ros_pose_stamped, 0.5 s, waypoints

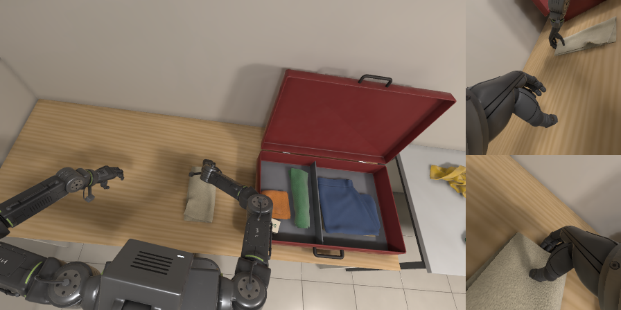R 601 -45 795, -5 11 -99, 100 0 -5, 47, tips 13 9 105, 18 69 105, 4 69 105, -10 70 102, -23 71 92. L 438 313 953, 0 0 -100, -74 67 0, 50, tips 12 -9 104, 18 -71 105, 3 -71 105, -11 -71 102, -22 -70 93. Base. Camera 112 -88 1965, 45 -7 -89, 7 -99 12
right_pose: {position: {x: 0.6005, y: -0.0447, z: 0.7951}, orientation: {x: -0.706, y: -0.706, z: -0.020, w: 0.055}}
right_gripper: {position: 0.0470}
right_thumb: {thumb_x: 0.0127, thumb_y: 0.0094, thumb_z: 0.1045}
right_index: {index_x: 0.0176, index_y: 0.0686, index_z: 0.1052}
right_middle: {middle_x: 0.0036, middle_y: 0.0694, middle_z: 0.1054}
right_ring: {ring_x: -0.0104, ring_y: 0.0696, ring_z: 0.1024}
right_little: {little_x: -0.0231, little_y: 0.0714, little_z: 0.0921}
left_pose: {position: {x: 0.4383, y: 0.3134, z: 0.9527}, orientation: {x: 0.407, y: -0.914, z: 0.000, w: 0.001}}
left_gripper: {position: 0.0498}
left_thumb: {thumb_x: 0.0124, thumb_y: -0.0085, thumb_z: 0.1044}
left_index: {index_x: 0.0177, index_y: -0.0709, index_z: 0.1052}
left_middle: {middle_x: 0.0035, middle_y: -0.0709, middle_z: 0.1053}
left_ring: {ring_x: -0.0108, ring_y: -0.0714, ring_z: 0.1023}
left_little: {little_x: -0.0225, little_y: -0.0699, little_z: 0.0931}
base: {forward: 0.0000, left: 0.0000, turn_left: 0.000}

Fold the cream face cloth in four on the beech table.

right_pose: {position: {x: 0.5945, y: -0.0451, z: 0.7931}, orientation: {x: -0.706, y: -0.705, z: -0.013, w: 0.064}}
right_gripper: {position: 0.0049}
right_thumb: {thumb_x: 0.0156, thumb_y: 0.0445, thumb_z: 0.0944}
right_index: {index_x: 0.0176, index_y: 0.0498, index_z: 0.1022}
right_middle: {middle_x: 0.0037, middle_y: 0.0582, middle_z: 0.1033}
right_ring: {ring_x: -0.0104, ring_y: 0.0622, ring_z: 0.1025}
right_little: {little_x: -0.0230, little_y: 0.0640, little_z: 0.0922}
left_pose: {position: {x: 0.4380, y: 0.3143, z: 0.9531}, orientation: {x: 0.407, y: -0.914, z: 0.000, w: 0.002}}
left_gripper: {position: 0.0495}
left_thumb: {thumb_x: 0.0125, thumb_y: -0.0083, thumb_z: 0.1044}
left_index: {index_x: 0.0177, index_y: -0.0711, index_z: 0.1052}
left_middle: {middle_x: 0.0035, middle_y: -0.0708, middle_z: 0.1052}
left_ring: {ring_x: -0.0109, ring_y: -0.0713, ring_z: 0.1023}
left_little: {little_x: -0.0233, little_y: -0.0725, little_z: 0.0919}
base: {forward: -0.0001, left: -0.0006, turn_left: -0.001}
